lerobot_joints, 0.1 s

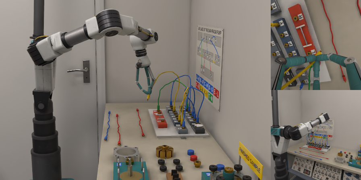R joints 120 29 -118 96 -78 69 111, 573 -56 159, 19 1 -98, -63 77 -12, 1, tips 0 -6 199, 6 3 198, -6 5 199. Torso joints 310. Base. Camera 350 -1933 583, 8 97 -21, 100 -8 0
{"j1.pos": 120.4, "j2.pos": 29.0, "j3.pos": -118.0, "j4.pos": 95.6, "j5.pos": -77.9, "j6.pos": 68.6, "j7.pos": 111.3, "grip.pos": 0, "thumb_x.pos": 0.0, "thumb_y.pos": -5.7, "thumb_z.pos": 199.0, "index_x.pos": 5.6, "index_y.pos": 3.3, "index_z.pos": 197.6, "middle_x.pos": -6.2, "middle_y.pos": 5.3, "middle_z.pos": 199.5, "t1.pos": 309.8, "forward.pos": 0.0, "left.pos": 0.0, "turn_left.pos": 0.0}

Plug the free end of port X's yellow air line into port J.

{"j1.pos": 121.0, "j2.pos": 25.3, "j3.pos": -118.0, "j4.pos": 97.7, "j5.pos": -90.8, "j6.pos": 58.4, "j7.pos": 126.1, "grip.pos": 0, "thumb_x.pos": 0.0, "thumb_y.pos": 1.5, "thumb_z.pos": 196.4, "index_x.pos": 2.0, "index_y.pos": 1.4, "index_z.pos": 196.8, "middle_x.pos": 3.1, "middle_y.pos": -1.6, "middle_z.pos": 195.8, "t1.pos": 309.7, "forward.pos": 0.0, "left.pos": 0.0, "turn_left.pos": 0.0}
